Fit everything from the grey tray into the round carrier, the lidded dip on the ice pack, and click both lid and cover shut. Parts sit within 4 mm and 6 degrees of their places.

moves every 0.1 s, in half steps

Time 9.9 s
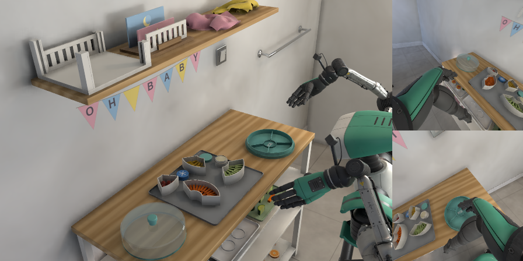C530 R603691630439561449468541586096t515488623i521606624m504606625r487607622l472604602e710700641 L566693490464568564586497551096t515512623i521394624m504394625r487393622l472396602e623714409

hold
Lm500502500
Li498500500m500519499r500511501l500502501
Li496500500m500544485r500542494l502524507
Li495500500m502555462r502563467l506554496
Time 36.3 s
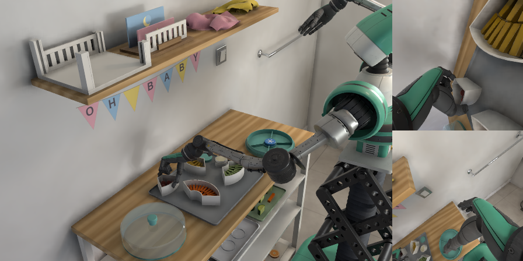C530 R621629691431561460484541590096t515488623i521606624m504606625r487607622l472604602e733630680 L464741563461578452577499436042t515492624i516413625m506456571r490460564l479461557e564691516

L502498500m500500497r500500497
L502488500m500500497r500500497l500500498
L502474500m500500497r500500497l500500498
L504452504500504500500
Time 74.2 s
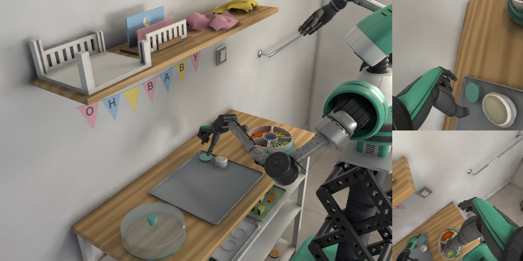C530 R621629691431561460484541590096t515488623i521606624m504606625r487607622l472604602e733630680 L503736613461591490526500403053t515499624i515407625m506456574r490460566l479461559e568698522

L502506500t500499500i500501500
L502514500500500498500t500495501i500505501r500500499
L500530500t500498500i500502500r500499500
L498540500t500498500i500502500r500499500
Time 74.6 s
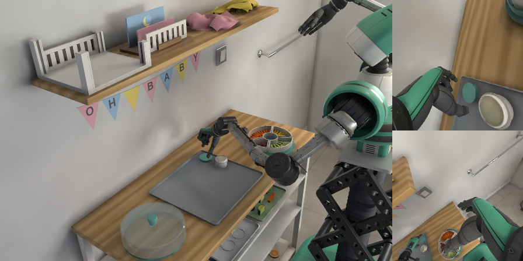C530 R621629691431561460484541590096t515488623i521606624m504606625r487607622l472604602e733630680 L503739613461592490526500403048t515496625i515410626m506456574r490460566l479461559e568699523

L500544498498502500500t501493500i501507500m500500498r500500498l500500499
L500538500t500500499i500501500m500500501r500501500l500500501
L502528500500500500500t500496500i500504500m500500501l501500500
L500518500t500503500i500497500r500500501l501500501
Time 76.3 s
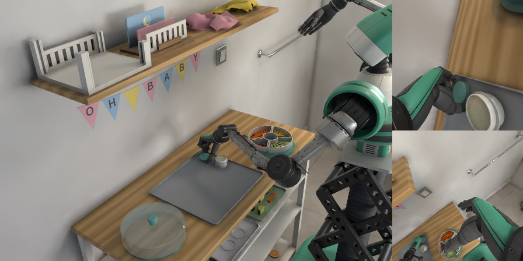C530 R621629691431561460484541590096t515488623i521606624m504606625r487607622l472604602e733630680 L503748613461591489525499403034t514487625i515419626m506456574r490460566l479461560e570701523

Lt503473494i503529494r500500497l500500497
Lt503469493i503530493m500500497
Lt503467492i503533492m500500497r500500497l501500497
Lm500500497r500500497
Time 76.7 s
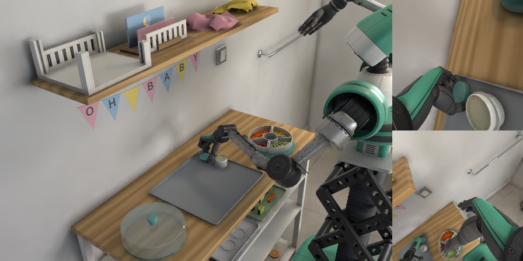C530 R621629691431561460484541590096t515488623i521606624m504606625r487607622l472604602e733630680 L503748613461591489525499403032t515486624i515420625m506456570r490460562l479461556e570701523

L500498500i503533491m500500497l501499498
L500490500m500500497r500500497l500500498
L500476500
L500452500m500500497r500499497l500500498
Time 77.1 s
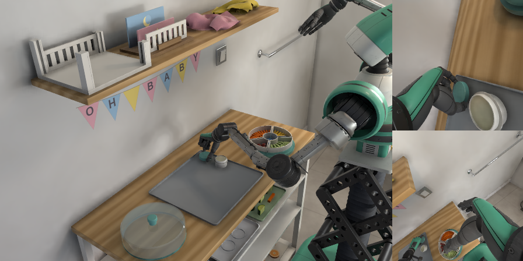C530 R621629691431561460484541590096t515488623i521606624m504606625r487607622l472604602e733630680 L503745613461591489525499403032t515486625i515420625m506456566r491460559l479461554e570701523

L506436496500502500500
L527432482500508500500m500500497l500499498
L551444464500516500500m500499498r499499499
L564470452500518500500
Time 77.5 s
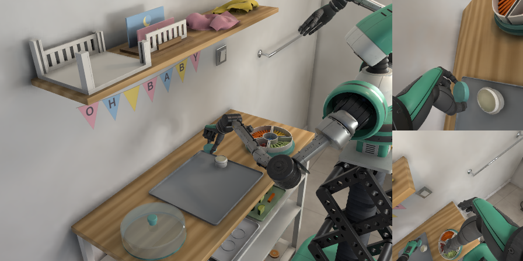C530 R621629691431561460484541590096t515488623i521606624m504606625r487607622l472604602e733630680 L508733610460591492520500402032t515486625i515420625m506456563r490459557l479460552e569697516

L564494452500518498500
L553514461500514498500r500499499l500499499
L538524473500510498500
L521526486500506498500
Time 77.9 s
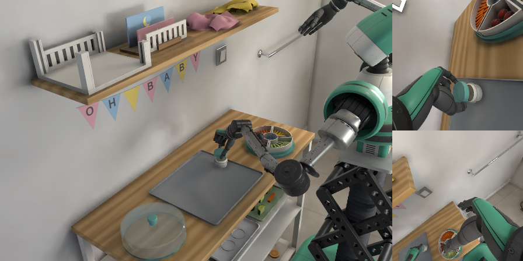C530 R621629691431561460483541590096t515488623i521606624m504606625r487607622l472604602e733630680 L520735601459591496509500400033t515486625i515420625m506455563r490458556l478459551e572694503

L508520495
L502510500500502500500
hold
L500500498
hold
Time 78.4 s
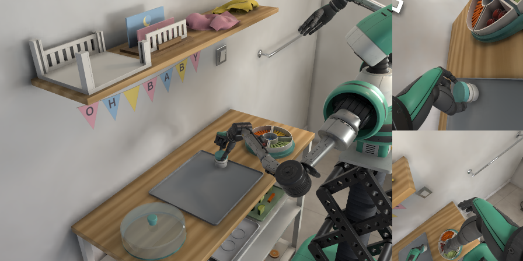C530 R621629691431561460484541590096t515488623i521606624m504606625r487607622l472604602e733630680 L520737601459591497508500400033t515486625i515420625m506455563r490458556l478459551e573694502

hold
hold
L498506500t504458486i505542486r500499500
L496510500t504455484i506544484
L498516500i503545483
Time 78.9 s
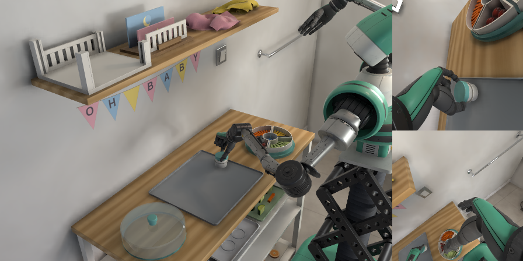C530 R621629691431561460484541590096t515488623i521606624m504606625r487607622l472604602e733630680 L520738601459591497508500400031t512484624i522420626m506455563r490457556l478459551e573694502

L498520500500498500500t509457485
L500522500
L500520500
L500520500
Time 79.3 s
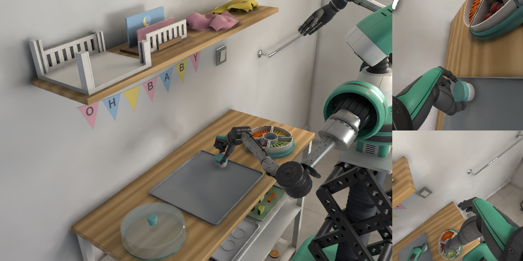C530 R621628691431561460484540590096t515488623i521606624m504606625r487607622l472604602e733630680 L520742601459591497509500400032t514484624i516419625m506455563r490457556l478459551e574695503

L500526500
L500530498
L500532498
L498530498t506456485
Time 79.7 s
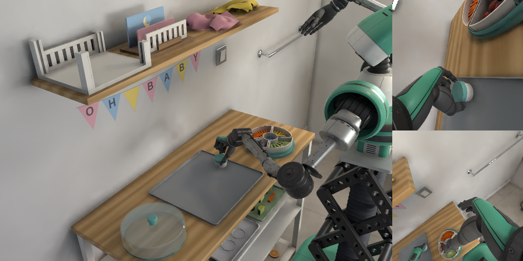C530 R621628691431560460483540590096t515488623i521606624m504606625r487607622l472604602e733630680 L520743601458591497509501400032t513484624i515419625m506455563r490457556l478459551e574696503

hold
hold
L500514498
L500506498
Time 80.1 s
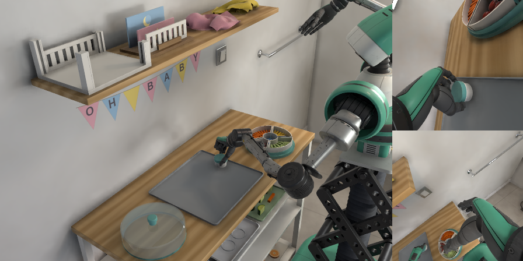C530 R621628691431560460483540590096t515488623i521606624m504606625r487607622l472604602e733630680 L520743601458591497509501400032t511484624i515419625m506455563r490457556l478459551e574696503

L498496498
L500488498
L500484498
L500484500
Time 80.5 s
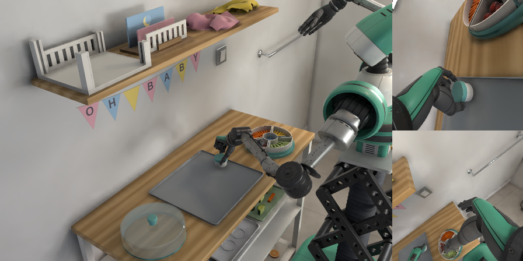C530 R620629691431561460484541590096t515488623i521606624m504606625r487607622l472604602e733630680 L520742601460591496509500400032t512484624i517419625m506455563r490457556l478459551e574695503

hold
L500496500
hold
hold
hold
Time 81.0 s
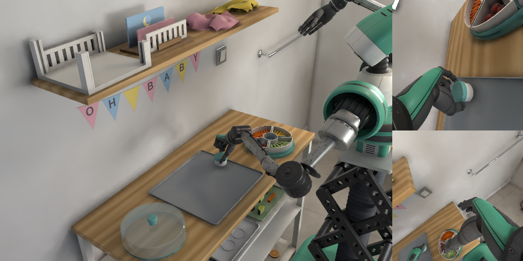C530 R621629691431561460484541590096t515488623i521606624m504606625r487607622l472604602e733630680 L520741601460591496509500400032t512484624i517419625m506455563r490457556l478459551e574695503

L500488500
L502476500
L506456503500504500500
L517442509500506500500
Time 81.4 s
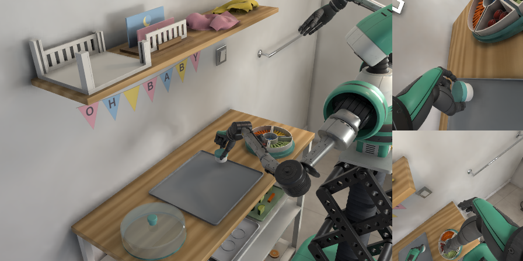C530 R621629691431561460484541590096t515488623i521606624m504606625r487607622l472604602e733630680 L520734602459591497507500400032t512484624i517419625m506455563r490457556l478459551e573693502

L540434523500514500500
L563440539500520500500
L583458551502524500500
L591480557502524500500
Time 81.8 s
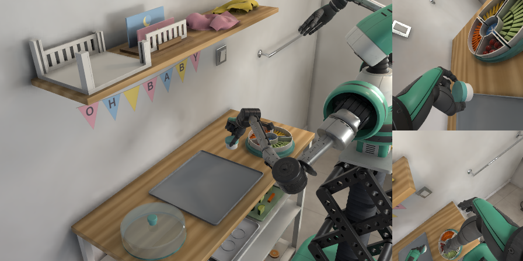C530 R621628691431561460484540590096t515488623i521606624m504606625r487607622l472604602e733630680 L532724609459591502495501400032t512484624i517419625m506455563r490457556l478459551e571692504

L595492558502524500500
L595498560502524500500
L595498560502526500500
L595500560502526500500
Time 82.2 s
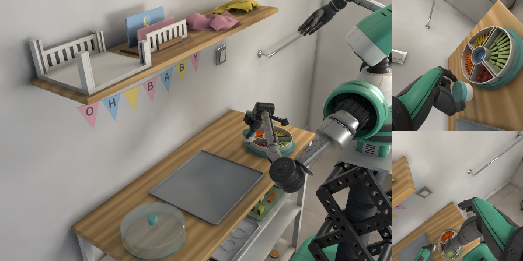C530 R621629691431561460484540590096t515488623i521606624m504606625r487607622l472604602e733630680 L551723622460591511478502403032t512484624i517419625m506455563r490457556l478459551e570698513

L593500556502524500500
L589500555502522500500t508457485
L578504548502520500500
L566510541502516498500
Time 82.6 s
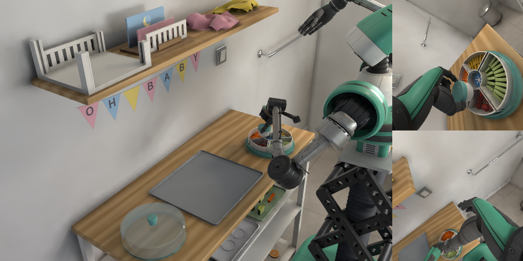C530 R621629691431561460484541590096t515488623i521606624m504606625r487607622l472604602e733630680 L570724633462591518462503407032t513484624i517420625m506455563r490457556l478459551e571703523

L551516532500510498500
L536518523500506500500
L521518514
L508516505
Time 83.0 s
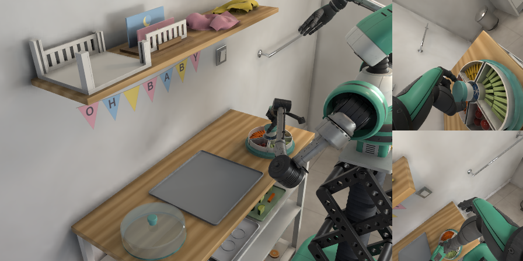C530 R621629691431561460484541590096t515488623i521606624m504606625r487607622l472604602e733630680 L578728639463591520458503409032t514484624i517419625m506455563r490457556l478459551e573706529

L504510500
hold
hold
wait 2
L498502500502500500500
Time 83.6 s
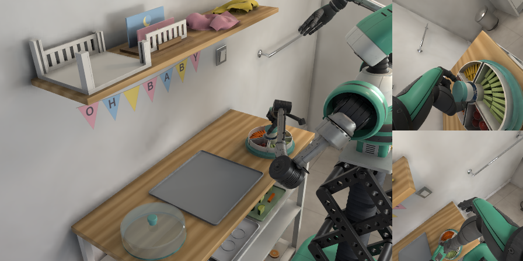C530 R621629691431561460484541590096t515488623i521606624m504606625r487607622l472604602e733630680 L578729639464591520458503410032t514484624i517419625m506455563r490457556l478459551e574707528

L496506500504500500500
L496516500
L498524500t504456485
L500528500
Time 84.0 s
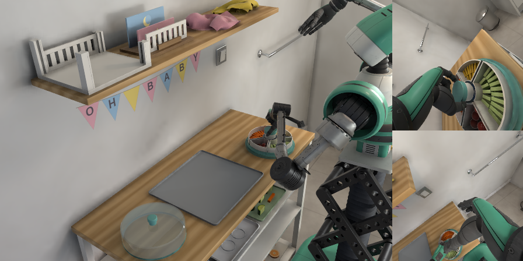C530 R621629691431561460484541590096t515488623i521606624m504606625r487607622l472604602e733630680 L578732639464591521457504410032t514484624i517419625m506455563r490457556l478459551e575707527

L500526500
L500520500
L500512500
L500506500
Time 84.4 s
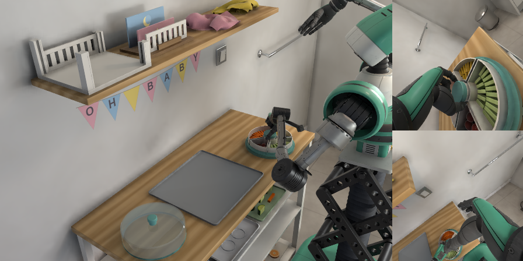C530 R621629691431561460484541590096t515488623i521606624m504606625r487607622l472604602e733630680 L578736639464591521457504410031t511484624i517419625m506455563r490457556l478459551e576708526

hold
hold
L500494500t508457485
L500484498
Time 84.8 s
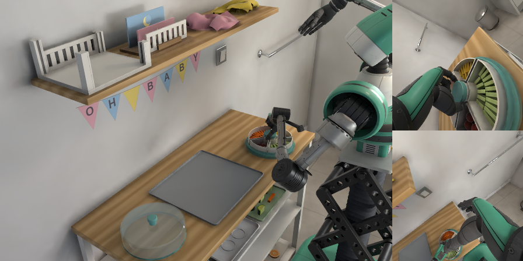C530 R621629691431561460484541590096t515488623i521606624m504606625r487607622l472604602e733630680 L578736639464591521457504410032t512484624i517419625m506455563r490457556l478459551e576708526

L500470500
L500466500
L502470500
L502480500
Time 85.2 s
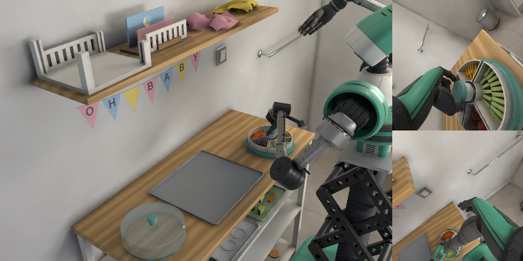C530 R621629691431561460484541590096t515488623i521606624m504606625r487607622l472604602e733630680 L578730639464591522458504410032t513484624i517419625m506455563r490457556l478459551e574707527

hold
hold
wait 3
L500502498
L502508498498502500500
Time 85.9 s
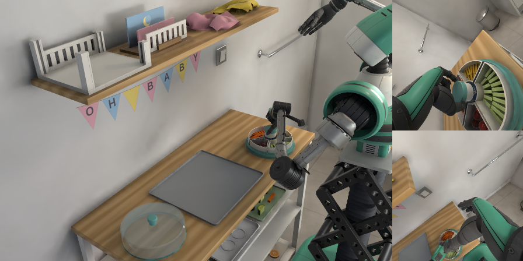C530 R621629691431561460484541590096t515488623i521606624m504606625r487607622l472604602e733630680 L578730639464591521457504410032t513484624i517419625m506455563r490457556l478459551e574707527

L502516500
L500522500
L500524500
L500524500
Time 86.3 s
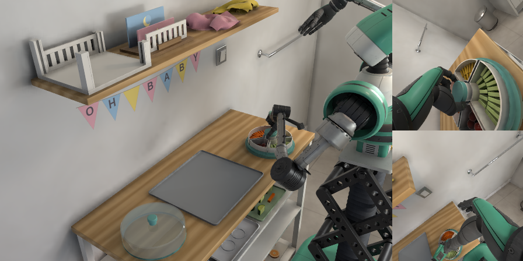C530 R621629691431561460484541590096t515488623i521606624m504606625r487607622l472604602e733630680 L578734639464591521457504410032t513484624i517419625m506455563r490457556l478459551e575708527

L500518500
L500512500
L500506500
hold
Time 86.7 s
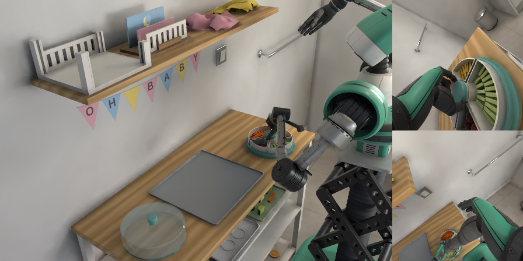C530 R621628691431561460484540590096t515488623i521606624m504606625r487607622l472604602e733630680 L578737639464591521457504410032t513484624i516420625m506455563r490457556l478459551e576708526

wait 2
Lt502477495i502525495
Lt500499500i500500501
Lt500501500i500499500
L500500500t500501500i500498500
L500490500t501501500i500499500
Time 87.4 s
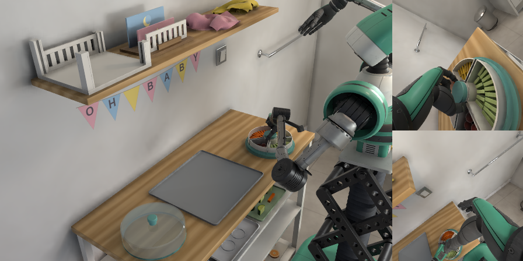C530 R621629691431561460484541590096t515488623i521606624m504606625r487607622l472604602e733630680 L578737639464591521457504410035t512486624i516417625m506455563r490457556l478459551e576708526

L500478498t501502500i500498500
L498458496t502510500i500492500m500501504r500501502l500500502
L493440493500498500500i499491500m500501507r500502506l500501503
L478432474500496500500t501506500i499495500m500502507r500501505l501502506
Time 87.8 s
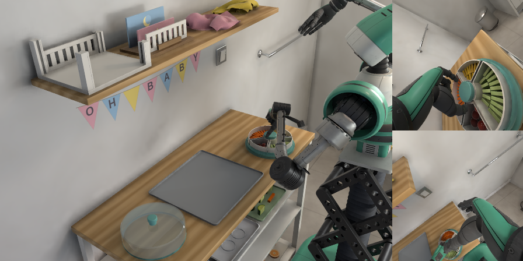C530 R621629691431561460484541590096t515488623i521606624m504606625r487607622l472604602e733630680 L577729638464591521457504410046t514494624i516410625m506456567r490458558l478459552e574706527

L458436449500494502500t501500500i499501500m500500506r500501503l500501504
L435456423500490502500i499504500m500500504r500500502
L422478406500486504500i500503500m500499503r500500502l500500502
L415492399500482504500i500502500r500500502
